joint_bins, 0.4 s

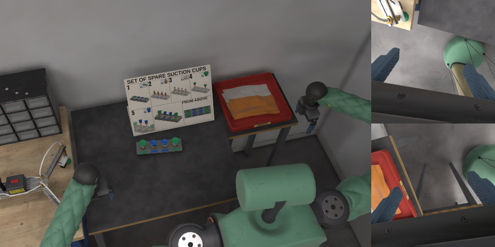R joints 107 82 -109 128 -89 87 -44, 557 -443 1071, 0 0 -100, -100 0 0, 110. L joints 110 109 -93 144 98 -104 37, 356 514 1157, 1 1 -100, 3 -100 -1, 107. Torso joints 735. Base. Camera -329 409 2602, 54 -18 -82, -26 -96 4

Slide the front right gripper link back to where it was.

128 128 128 128 128 128 128 255 128 125 130 128 133 127 125 249 128 128 128 128
